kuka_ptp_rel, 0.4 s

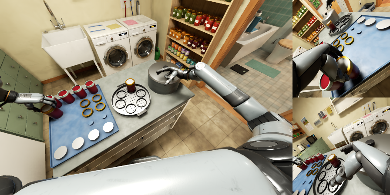R joints 19 59 -19 98 118 -44 13, 585 -186 202, -16 89 -42, 98 18 0, 96, tips 17 -13 122, 29 104 124, 6 107 124, -13 40 67. L joints 50 73 -61 41 133 -82 -101, 523 563 109, 1 1 -100, -32 95 1, 64, tips 16 -6 124, 27 -86 124, 6 -88 124, -14 -43 56. Torso joints 738. Camera 122 -11 644, 58 -9 -81, -15 -99 0

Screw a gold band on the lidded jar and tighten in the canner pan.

R: PTP_REL {A1 -0.57, A2 0.24, A3 0.51, A4 0.32, A5 0.38, A6 -0.08, A7 -0.30}
L: PTP_REL {A1 -3.78, A2 11.57, A3 -0.37, A4 22.33, A5 3.99, A6 12.54, A7 13.13}
L: GRIP(49.5)
